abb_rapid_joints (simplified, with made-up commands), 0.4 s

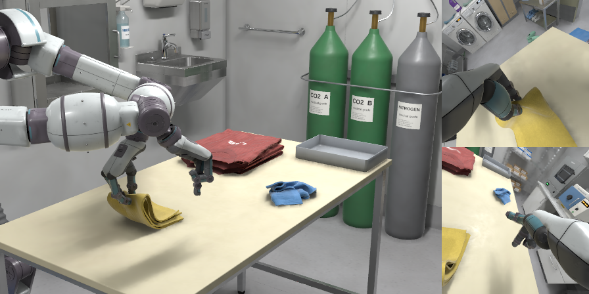R joints 100 14 -78 63 84 -57 -18, 883 122 155, 0 -1 -100, 47 89 0, 0, tips 81 107 104, 24 72 157, 8 54 93. L joints 85 36 -66 98 83 -80 -38, 679 68 105, 0 22 -97, 4 97 22, 7, tips 20 -34 154, 30 -60 154, 5 -62 155. Torso joints 471. Base. Camera 1885 -1125 764, -56 77 -29, 81 59 0
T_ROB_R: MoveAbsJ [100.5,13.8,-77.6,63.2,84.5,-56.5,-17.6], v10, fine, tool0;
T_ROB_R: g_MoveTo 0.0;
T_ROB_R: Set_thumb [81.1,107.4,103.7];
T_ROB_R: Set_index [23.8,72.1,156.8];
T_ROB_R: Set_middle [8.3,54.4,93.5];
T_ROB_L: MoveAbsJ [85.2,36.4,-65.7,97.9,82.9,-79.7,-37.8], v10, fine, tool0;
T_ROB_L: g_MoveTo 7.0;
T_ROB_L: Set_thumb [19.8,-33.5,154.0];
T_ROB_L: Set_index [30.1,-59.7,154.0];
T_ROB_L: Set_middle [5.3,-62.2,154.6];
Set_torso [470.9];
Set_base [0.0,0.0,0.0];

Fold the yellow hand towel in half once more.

T_ROB_R: MoveAbsJ [100.4,13.8,-77.6,63.1,84.5,-56.5,-17.7], v10, fine, tool0;
T_ROB_R: Set_thumb [34.7,52.4,96.4];
T_ROB_R: Set_index [23.8,74.0,156.7];
T_ROB_R: Set_middle [8.3,54.4,93.4];
T_ROB_L: MoveAbsJ [84.8,33.8,-67.5,96.6,79.8,-79.6,-36.3], v80, fine, tool0;
T_ROB_L: g_MoveTo 0.0;
T_ROB_L: Set_thumb [23.0,-56.2,147.9];
T_ROB_L: Set_index [29.1,-49.9,149.7];
T_ROB_L: Set_middle [6.1,-55.8,151.4];
Set_base [0.0,0.1,0.0];
